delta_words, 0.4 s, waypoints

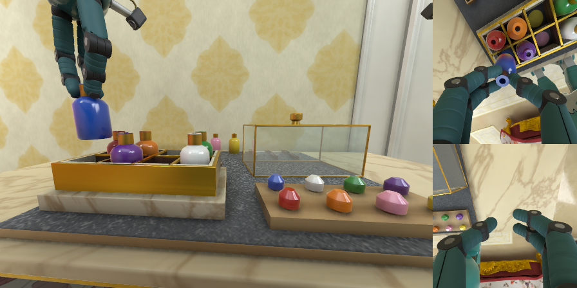R 408 -100 238, 1 100 -2, 100 -1 -9, 21, tips 0 -19 145, 12 19 146, -12 19 147. L -170 -50 202, -5 100 4, 82 6 -57, 7, tips 0 13 145, 12 -12 146, -12 -11 147. Base. Head 5 8. Camera 918, 0 14 99, 100 0 0

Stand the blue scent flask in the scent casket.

R right 0 open 1t500500500i500500500m500500500 L down 19 close 7t500489495i500508497m500511496 B500500500 E499500
